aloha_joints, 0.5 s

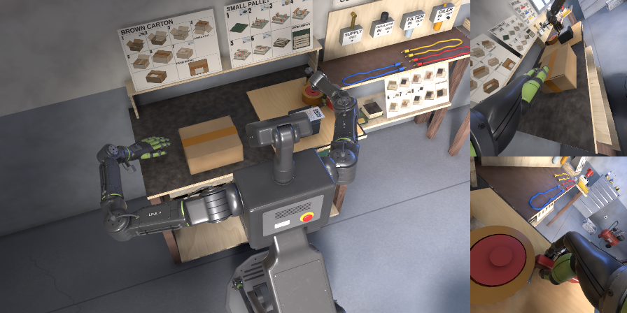R joints 82 34 -104 35 -117 71 -87, 628 -501 42, 1 1 -100, 16 -99 -1, 22, tips 14 21 125, 21 55 126, 4 62 125, -13 58 122, -27 59 109. L joints 41 77 -36 87 124 -70 -66, 456 387 164, 11 -21 -97, -44 87 -23, 29, tips 56 -104 74, 27 -143 97, 4 -153 102, -18 -145 97, -40 -124 85. Torso joints 362. Base. Camera -690 320 1481, 62 -15 -77, -31 -95 -6
[0.718, 1.345, -0.630, 1.511, 2.172, -1.218, -1.143, 0.31, 0.056, -0.104, 0.074, 0.027, -0.143, 0.097, 0.004, -0.153, 0.102, -0.018, -0.145, 0.097, -0.040, -0.124, 0.085, 1.427, 0.599, -1.808, 0.608, -2.044, 1.236, -1.522, 0.23, 0.014, 0.021, 0.125, 0.021, 0.055, 0.126, 0.004, 0.062, 0.125, -0.013, 0.058, 0.122, -0.027, 0.059, 0.109, 0.362, 0.000, 0.000, 0.000]

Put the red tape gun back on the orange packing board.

[0.718, 1.345, -0.630, 1.512, 2.172, -1.218, -1.143, 0.30, 0.055, -0.104, 0.074, 0.027, -0.143, 0.097, 0.004, -0.153, 0.102, -0.018, -0.145, 0.097, -0.040, -0.123, 0.085, 1.410, 0.519, -1.798, 0.465, -2.019, 1.310, -1.465, 0.01, 0.021, 0.072, 0.102, 0.019, 0.030, 0.112, 0.005, 0.049, 0.120, -0.012, 0.051, 0.119, -0.027, 0.056, 0.109, 0.362, 0.000, 0.000, 0.000]
